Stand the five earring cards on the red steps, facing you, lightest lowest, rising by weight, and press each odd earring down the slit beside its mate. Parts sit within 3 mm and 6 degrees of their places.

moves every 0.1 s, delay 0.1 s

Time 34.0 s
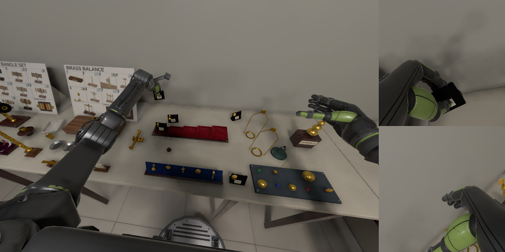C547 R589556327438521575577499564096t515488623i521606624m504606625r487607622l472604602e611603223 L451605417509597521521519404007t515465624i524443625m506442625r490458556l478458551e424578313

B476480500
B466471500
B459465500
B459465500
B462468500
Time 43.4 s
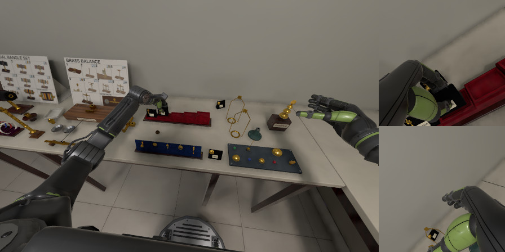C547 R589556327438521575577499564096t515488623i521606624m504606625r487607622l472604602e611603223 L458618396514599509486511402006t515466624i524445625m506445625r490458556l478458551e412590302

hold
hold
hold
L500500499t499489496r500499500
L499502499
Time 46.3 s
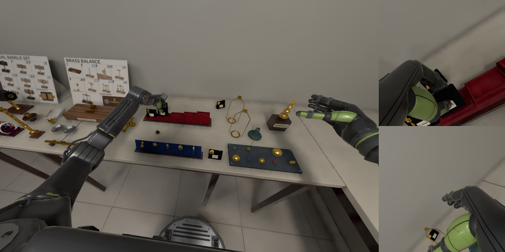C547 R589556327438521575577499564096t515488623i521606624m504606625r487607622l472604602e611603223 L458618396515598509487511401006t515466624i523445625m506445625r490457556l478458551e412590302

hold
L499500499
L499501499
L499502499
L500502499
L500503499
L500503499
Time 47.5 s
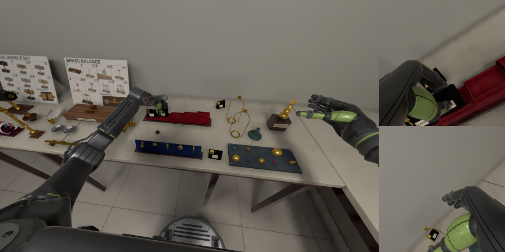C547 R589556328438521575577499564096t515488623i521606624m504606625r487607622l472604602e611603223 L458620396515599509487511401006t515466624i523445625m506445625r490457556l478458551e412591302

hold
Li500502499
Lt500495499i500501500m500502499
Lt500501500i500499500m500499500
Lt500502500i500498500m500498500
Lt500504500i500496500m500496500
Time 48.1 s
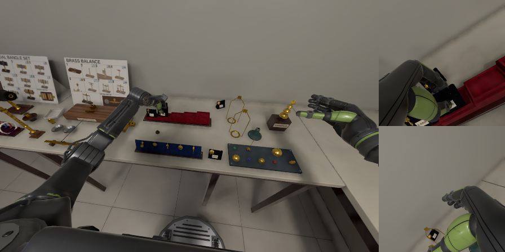C547 R589556327438521575577499564096t515488623i521606624m504606625r487607622l472604602e611603223 L458620396515599509487511401007t515467624i524444625m506445625r490457556l478458551e412591302

Lt500511500i500488500m500486500r500501502l500501502
Lt500509500r501503504
Lt500504500i500492500m500492500r500502506l501502505
Lr500501504l501501503
hold
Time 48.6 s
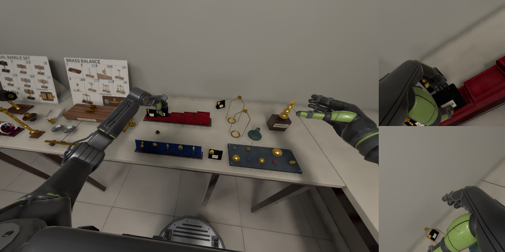C547 R589556327438521575577499564096t515488623i521606624m504606625r487607622l472604602e611603223 L458620395515599509487511401030t515476624i524432625m506431625r490460560l478460554e412591302

Lr500500502l501501503
Lr500500502
Lr500500502
Lr500500502l500500502
Lr500500502
hold
L500495500
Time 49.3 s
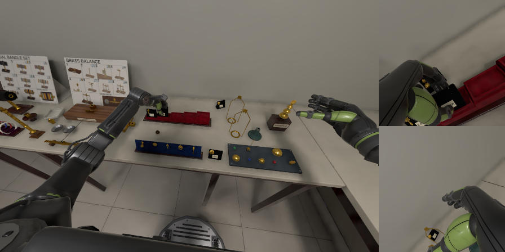C547 R589556327438521575577499564096t515488623i521606624m504606625r487607622l472604602e611603223 L458620395515599509487511401030t515476624i524431625m506431625r490460566l479461559e412591302

L500488501
L500481501
L499478501
L499479501
L499484500
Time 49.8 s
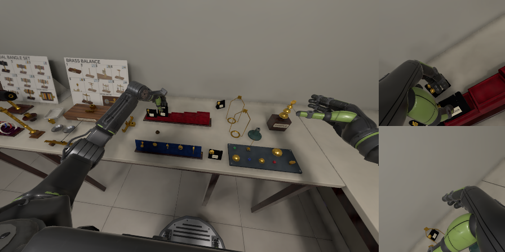C547 R589556327438521575577499564096t515488623i521606624m504606625r487607622l472604602e611603223 L458612397515598509487511401030t515475624i524431625m506431625r490460566l479461560e412588303

L500489500
hold
hold
L499499499
B501497500
B504490500
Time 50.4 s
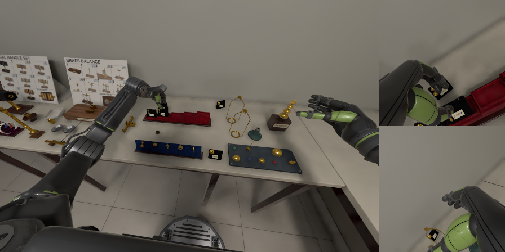C547 R589556327438521575577499564096t515488623i521606624m504606625r487607622l472604602e611603223 L458609397515598509487511401030t515475624i524431625m506431625r490460566l479461560e412586305

B509479500
L503499500500500500500 B514468500
B518459499
B520452499
B523446499
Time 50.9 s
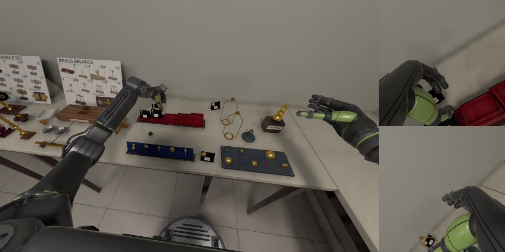C547 R590556328438521576577498564096t515488623i521606624m504606625r487607622l472604602e612603223 L459609397515598509487511401030t515475624i524431625m506431625r490460566l479461560e414586305

B525441500
B526440500
B526440500
B525440499
B524443499
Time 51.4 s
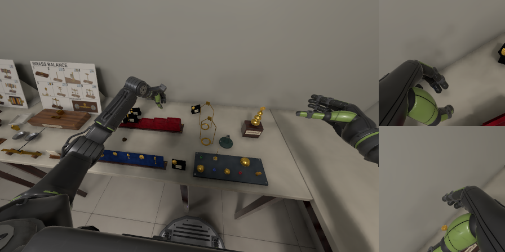C547 R589557328438521575577499564096t515488623i521606624m504606625r487607622l472604602e610603223 L458609397515598509487511401030t515475624i524431625m506431625r490460566l479461560e412586305

B521449499
B518457500
B515465500
B511474500
B507485500
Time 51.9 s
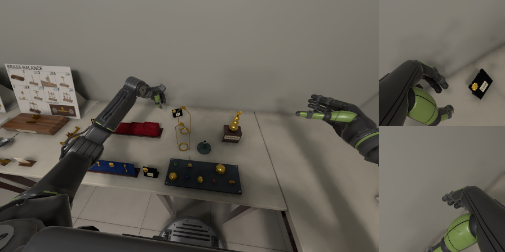C547 R589557327438521575577499564096t515488623i521606624m504606625r487607622l472604602e609603223 L457608397515598509487511401030t515475624i524431625m506431625r490460566l479461560e411586304

hold
hold
hold
hold
hold
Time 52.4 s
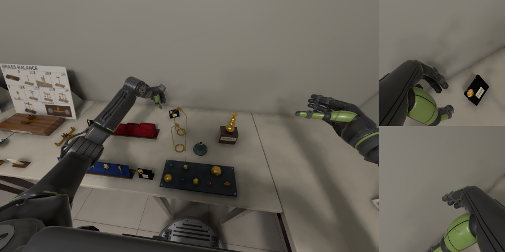C547 R589556327438521575577498564096t515488623i521606624m504606625r487607622l472604602e611603223 L457609397515598509488511401030t515475624i524431625m506431625r490460566l479461560e412586304

hold
hold
hold
hold
L502499501499497500500
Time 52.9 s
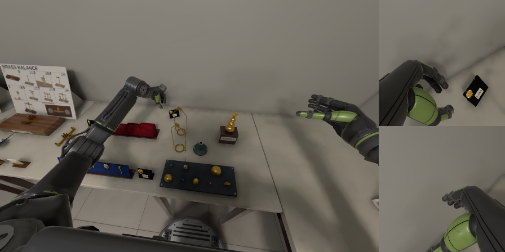C547 R589556327438521575577499564096t515488623i521606624m504606625r487607622l472604602e611603223 L458609397515598509487511401030t515475624i524431625m506431625r490460566l479461560e412586305

L506499503497494499500
L510498505495491499500
L512498506493488499500
L513499507492486499500
L513499507492485499500
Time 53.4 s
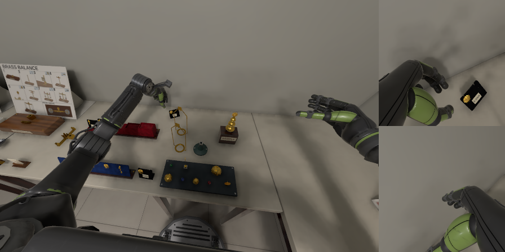C547 R589556327438521575577499564096t515488623i521606624m504606625r487607622l472604602e611603223 L462609399515599504500504400030t515475624i524431625m506431625r490460566l479461560e419584308

L512500506492486499500
L511500506492486499500
L509501506493485499500
L509501505493486499500
R499499499 L509504505494489500500
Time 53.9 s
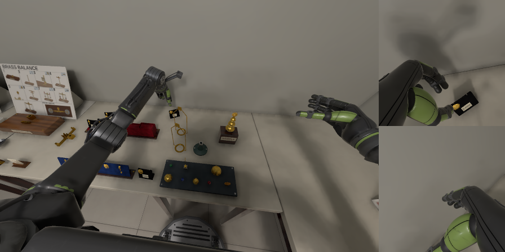C547 R589556327438521575577499564096t515488623i521606624m504606625r487607622l472604602e611603223 L468609402518598494527489404030t515475624i524431625m506431625r490460566l479461560e433578315

L510506505496493500500
L508510504498496500500
L505511502
L501508500501500500500
hold
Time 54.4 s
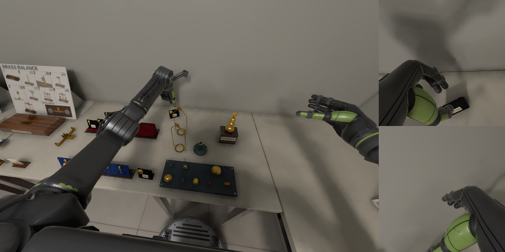C547 R589557327438521575577499564096t515488623i521606624m504606625r487607622l472604602e610603223 L473614405519598489539482409030t515475624i524431625m506431625r490460566l479461560e443573317

hold
hold
L498508494500501500500
L496518490499502500500
L496524491
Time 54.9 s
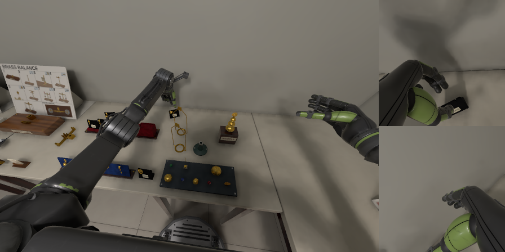C547 R589556327438521575577499564096t515488623i521606624m504606625r487607622l472604602e610603223 L473616404519598490538483409030t515475624i524431625m506431625r490460566l479461560e442575317

L497523494500501499500
L498521497
L499517498
L500509499
L499503499
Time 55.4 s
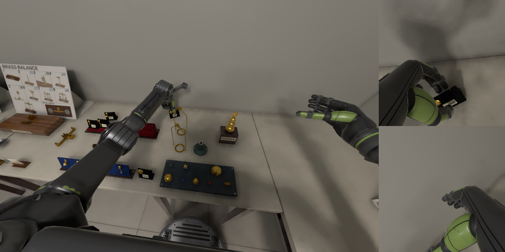C547 R589556327438521575577499564096t515488623i521606624m504606625r487607622l472604602e611603223 L472629402519597488536482408030t515475624i524431625m506431625r490460566l479461560e441582314

hold
hold
Lt500495500i500505500m500505500
hold
Lt500495500i500505500m500505500
Lt500495500i500505500m500505500
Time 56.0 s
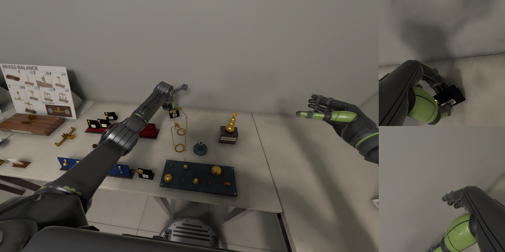C547 R589557327438521575577499564096t515488623i521606624m504606625r487607622l472604602e610603223 L472629402519597489536482408021t515471624i524436625m506435625r490460566l479461560e441582314

Lt500496500i500505500m500505500
Lt500496500i500505500m500505500
Lt500495500i500505500m500505500
Lt499500500i500505500m500500499
Lt500496498i499501499m500501499
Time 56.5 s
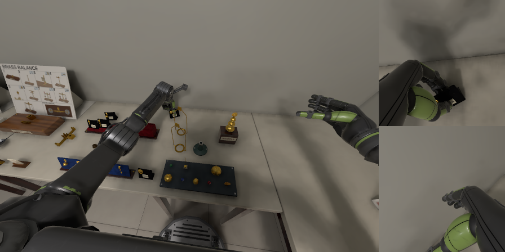C547 R589557327438521575577499564096t515488623i521606624m504606625r487607622l472604602e610603223 L472629402519597489536482408011t515467625i524442626m506441626r490460566l479461560e441582314

Lt501491497i499502498m500503498r500500498l500500498
Lt502486496i499503498m499505498r500500497l501500497
Lt501488496i499505498m499506498r500500497
Lt501489497r500500497l501499497
Lt501490497r500500497
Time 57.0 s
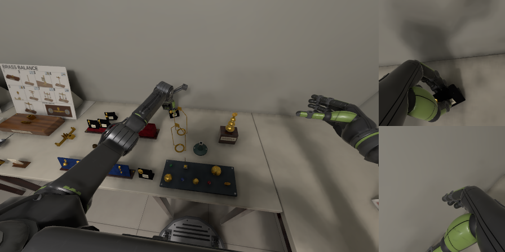C547 R589557327438521575577499564096t515488623i521606624m504606625r487607622l472604602e610603223 L472629402519597489536482408009t515465624i524442625m506440625r490460563l479461557e441582314

Lr500500497l500500498
Lr500500497l500500498
hold
L499495498r500499497l500499498
L499487498
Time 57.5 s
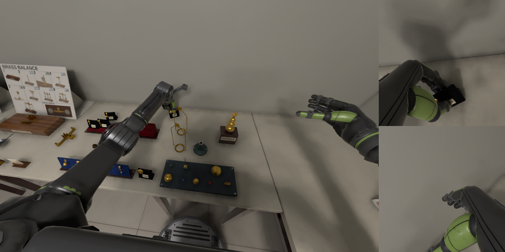C547 R589557327438521575577499564096t515488623i521606624m504606625r487607622l472604602e610603223 L472629402519597489536482408009t515466624i523442625m506441625r490460559l479460553e441582314

L499475499
L499465499r500499499l500499499
L499459499
L499460499
L499466499r499499499
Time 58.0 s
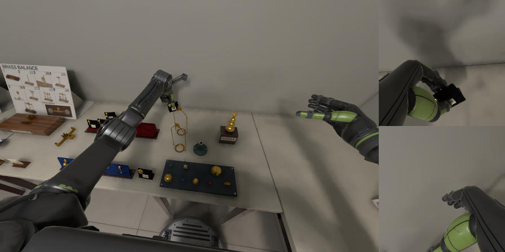C547 R589556327438521575577499564096t515488623i521606624m504606625r487607622l472604602e610603223 L472613402520597489536482408009t515466624i523442625m506441625r490458557l478459551e439577316

L499477498
L499485499e499490503
hold
hold
hold
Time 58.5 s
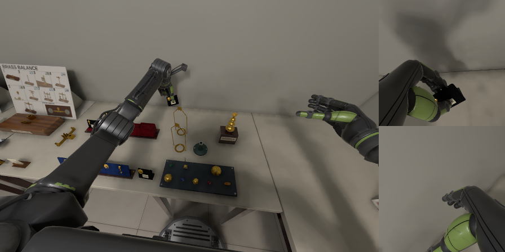C547 R589557327438521575577499564096t515488623i521606624m504606625r487607622l472604602e610603223 L472604402520597489536482408009t515466624i523442625m506441625r490458556l478459551e439572317

hold
hold
B497506500
B492516500
B487527500
B482537501
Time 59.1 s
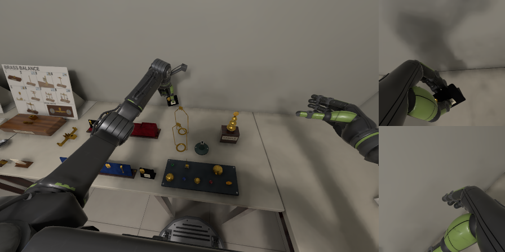C547 R588557327438521575577499564096t515488623i521606624m504606625r487607622l472604602e608603222 L471605401519597489536482408009t515466624i523442625m506441625r490458556l478459551e436572316

B478546501
B475552501
Lt500490497m500506497r500499500 B473556500
B471559500
B471558501
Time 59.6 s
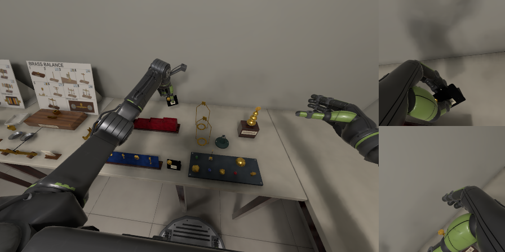C547 R589556327438521575577499564096t515488623i521606624m504606625r487607622l472604602e614603224 L472605402520597489536482408009t515466624i523442625m506441625r490457556l478459551e441572318

B473556501
B475552501
B478546500
B482537500
B487527500
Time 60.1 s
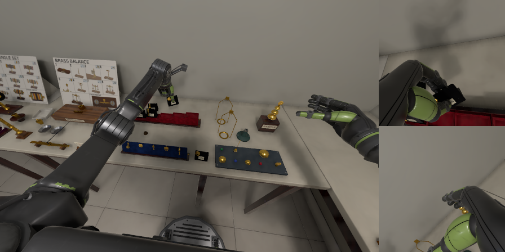C547 R590556328438521575577498564096t515488623i521606624m504606625r487607622l472604602e614603224 L473605402520597489536482408009t515466624i523442625m506441625r490457556l478459551e442572318

B492517501
hold
L503499499500500501500
hold
hold
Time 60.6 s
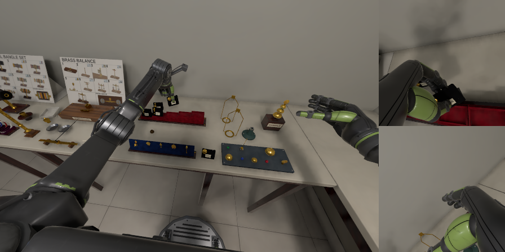C547 R590557328438521576577499564096t515488623i521606624m504606625r487607622l472604602e611603223 L473605402519597489536482408009t515466624i523442625m506441625r490457556l478459551e439572317

hold
hold
hold
hold
hold
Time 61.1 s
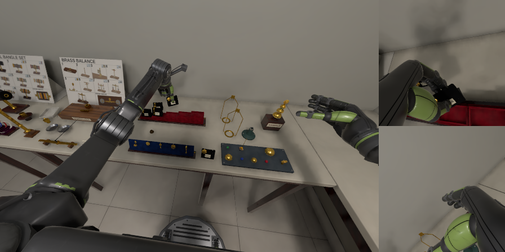C547 R589556327438521575577499564096t515488623i521606624m504606625r487607622l472604602e611603223 L472605402519597489536482408009t515466624i523442625m506441625r490457556l478459551e439572317

hold
L498499497500503500500
L497499494501507500500
L495499493501511500500
L495499492501515500500
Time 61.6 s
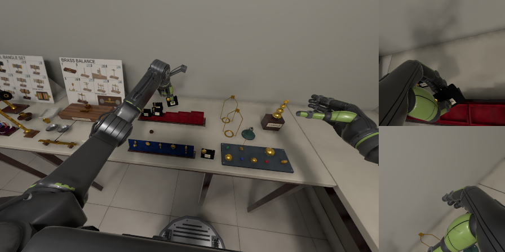C547 R589556327438521575577499564096t515488623i521606624m504606625r487607622l472604602e610603223 L472605400518598488530483406009t515466624i523442625m506441625r490457556l478459551e437573317

L496499491501516500500
L497500491502517500500
L496501492502517499500
L496502492501516499500
L496503492501514500500
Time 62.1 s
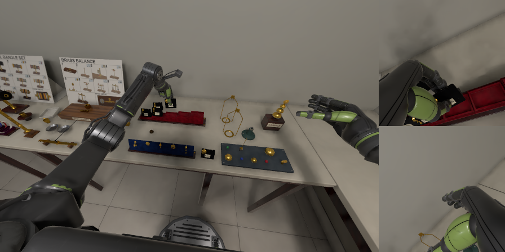C547 R589556327438521575577499564096t515488623i521606624m504606625r487607622l472604602e611603223 L470605396514598486500485401009t515466624i523442625m506441625r490457556l478459551e430577315

L496506492501511500500
L496510493i500504499m500507496
L497512495
L498509496
hold
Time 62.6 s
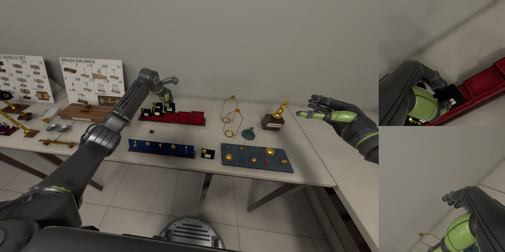C547 R589556327438521575577499564096t515488623i521606624m504606625r487607622l472604602e611603223 L469610393512598485488486402009t515466624i524442625m507442624r490457556l478459551e426581312

hold
L499501500502501500500
L498503500503501499500
L497505499503501499500
L498505499503501499500
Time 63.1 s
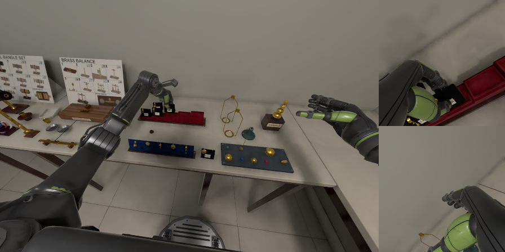C547 R589556327438521575577499564096t515488623i521606624m504606625r487607622l472604602e611603223 L468612393513598487487489401009t515466624i524442625m507442624r490457556l478459551e425583311

L499506499
L499507499
L499507500501500500500
L500506500
L500503499
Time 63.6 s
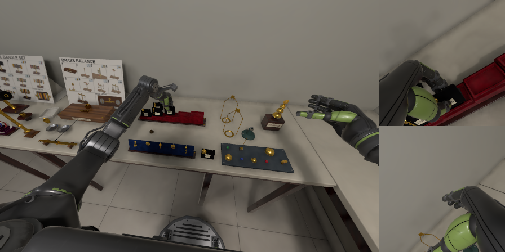C547 R589557327438521575577499564096t515488623i521606624m504606625r487607622l472604602e611603223 L468616394513599490486492401009t515466624i524442625m507442624r490457556l478459551e424586309

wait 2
L499499499
L499500499
L499501499
L499501499
L499501499
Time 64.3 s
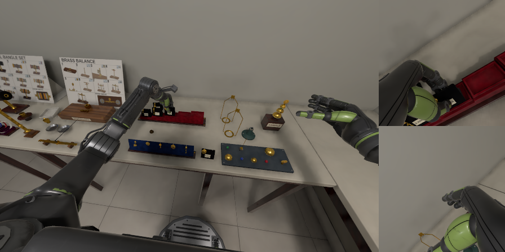C547 R589556327438521575577499564096t515488623i521606624m504606625r487607622l472604602e611603223 L468617394513599490486492401009t515466624i524442625m507442624r490457556l478459551e424586309

L499501499
L499501499
L499501499
L499502499
L499499499
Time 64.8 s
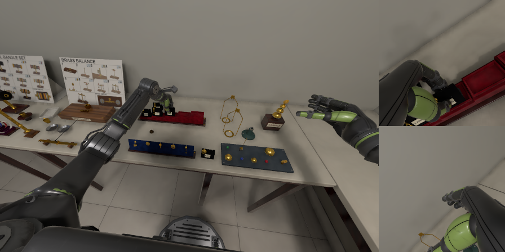C547 R589556327438521575577499564096t515488623i521606624m504606625r487607622l472604602e611603223 L468618394513599490486492401009t515466624i524442625m507442624r490457556l478459551e424587309

hold
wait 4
Lt501494498i499503499m499504498
Lt500499500i500501500m500501500
Lt500502500i500498500m500498500
Lt500504500i500496500m500496500
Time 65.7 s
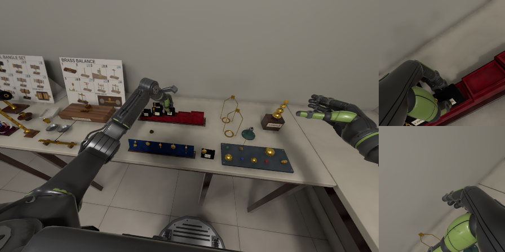C547 R589556327438521575577499564096t515488623i521606624m504606625r487607622l472604602e611603223 L468618394513599490486492401010t515466624i524442625m506441624r490457556l478459551e424587309

Lt500508500i500490500m500492500r500501501l500501501
Lt500508500i500491500m500492501r500502504l500501504
Lt500505500r500501503l500501503
Lr500501506l501501506
Lr500501505l501501504
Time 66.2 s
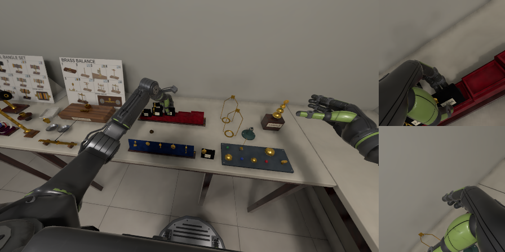C547 R589556327438521575577499564096t515488623i521606624m504606625r487607622l472604602e611603223 L468618394513599490486492401029t515475624i524432625m507432625r490459560l478460555e424587309

Lr500501505l501501504
Lr500500502
Lr500500502
Lr500500501
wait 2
L499488500
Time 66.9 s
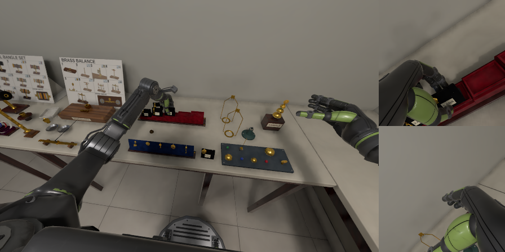C547 R589556327438521575577499564096t515488623i521606624m504606625r487607622l472604602e611603223 L468618394513599490486492401029t515475624i524431625m507432625r490460566l479461559e424587309

L500477501
L500469502
L503469498
L513475482502500499500
L524484465504500499500
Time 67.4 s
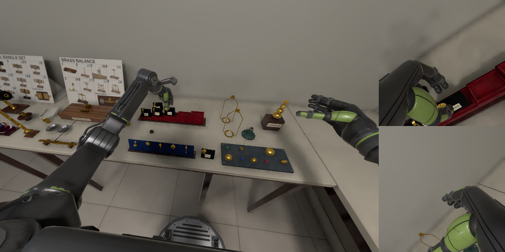C547 R589556327438521575577499564096t515488623i521606624m504606625r487607622l472604602e611603223 L470605394513599491486492401029t515475624i524431625m507432625r490460566l479461559e424582311

L529494456504500500500
L531498454505501500500
L531501454505501499500
L531501454504500499500
L532500455504500499500
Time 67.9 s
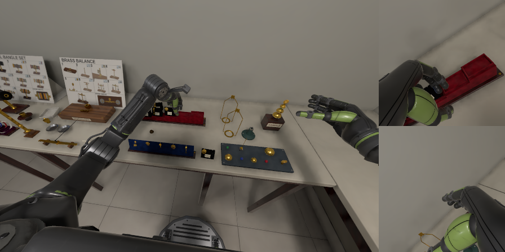C547 R589556328438521575577499564096t515488623i521606624m504606625r487607622l472604602e611603223 L484603374514599499485501401029t515475624i524431625m507432625r490460566l479461559e423592306

L533500454505500499500
L532500454505501499500
L532500454504501499500e516511496
L531500455504500499500
L531500456505500499500
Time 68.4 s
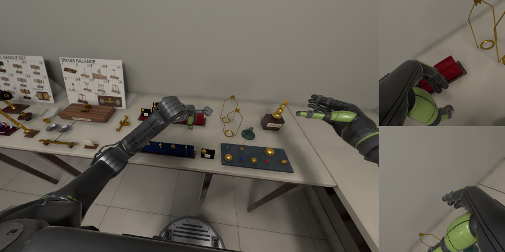C547 R589556328438521575577499564096t515488623i521606624m504606625r487607622l472604602e611603223 L504603348516598509485511402029t515475624i524431625m507432625r490460566l479461559e432600302

L530503458505501499500e521505498
L527509462504501500500e515501500
L519517472503500500500e509504497
L512523482
L505523491
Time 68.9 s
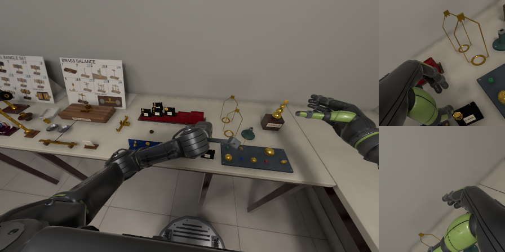C547 R589557328438521575577499564096t515488623i521606624m504606625r487607622l472604602e610603223 L517607331517597517485519403029t515475624i524431625m507432625r490460566l479461559e438603301

L501519496
L499511499
hold
hold
L499499499
